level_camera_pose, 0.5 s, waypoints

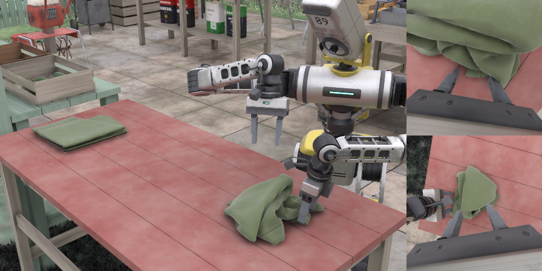R 156 583 1279, -6 97 -25, -94 2 33, 54. L 268 774 1210, -17 98 11, 52 0 85, 66. Base. Camera 1609, -1 40 92, 100 3 0
R539646570494597475406502533054 L567694553483598511552500585066 B500500500

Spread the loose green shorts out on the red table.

L568696553483598510552500585066
